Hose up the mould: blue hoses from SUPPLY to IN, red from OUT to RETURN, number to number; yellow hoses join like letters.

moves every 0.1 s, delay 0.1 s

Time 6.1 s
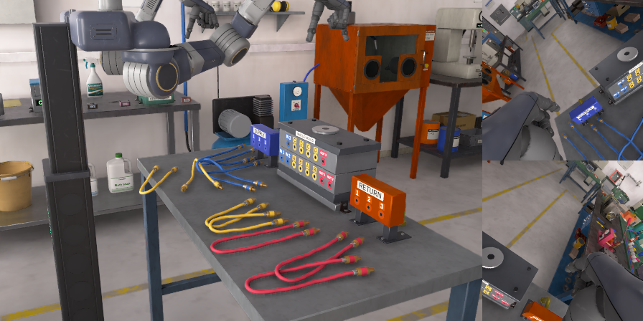C518 R558519579500600500592500540072t515488623i515606624m506543574r490540566l479539560e488524585 L466522673500600500408500460072t515512623i515394624m506456574r490460566l479461560e399527695

hold
hold
hold
hold
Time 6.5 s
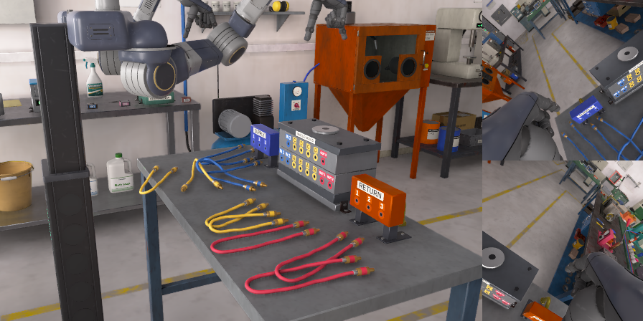C518 R556518579500600500592500540072t515488623i515606624m506543574r490540566l479539560e488524585 L465522672500600500408500460072t515512623i515394624m506456574r490460566l479461560e399527695

hold
hold
hold
R498499498 L501507495499499499500t500498500i500501500e494502500
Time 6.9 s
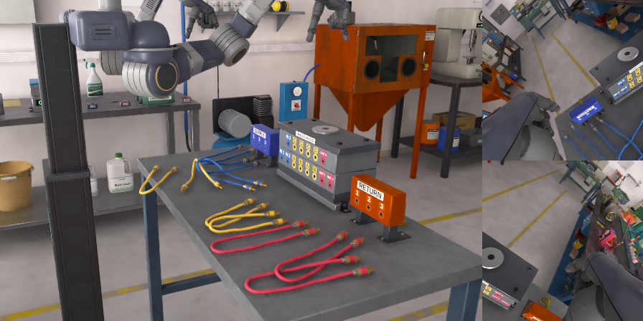C518 R558519579500600500592500540072t515488623i515606624m506543574r490540566l479539560e489524584 L466522673500600500408500460072t515512623i515394624m506456574r490460566l479461560e400527695

L506518493498498499500t500490502i500509502e488502499
L511532490496496498500t500487501i500512501e479504498
L516543486494494497500t500486501i500515501e475506498
L517550483494493496500t500489500i500512500e487514499
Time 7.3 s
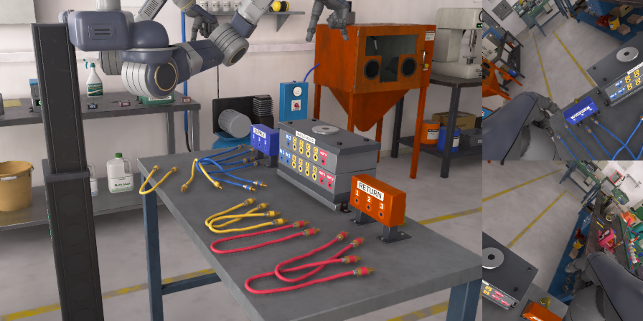C518 R557519579500600500592500540072t515488623i515606624m506543574r490540566l479539560e489524584 L470533669502600495410500456055t515501625i515406625m506456574r490460566l479461560e394528695

L518553482493493496500t500489500i500512500e499526502
L518554482493493496500t500488500i500512500
L519554482494493495500t500489500i500512500
L519554482494493495500t500490500i500506500e513542498
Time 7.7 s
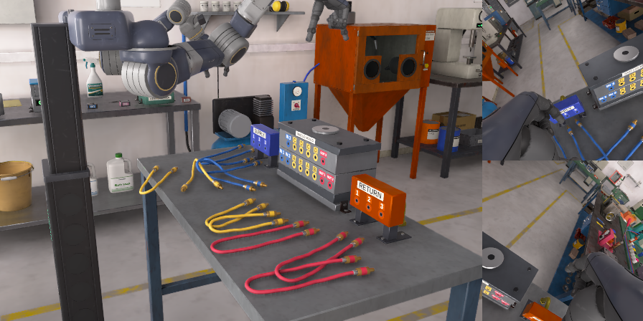C518 R557519579500600500592500540072t515488623i515606624m506543574r490540566l479539560e489524584 L478557662509599485416499446033t515487625i515422625m506456574r490460566l479461560e391538695

L518553482494493495500t500492500i500505500
L518553482494493495500t500499499i500505499
L518553482494493495500t501488497i502518496m500500498r500499498l500500498
L518554482495493495500t500497499i500504499m500500501r500499500l501500500e506540487
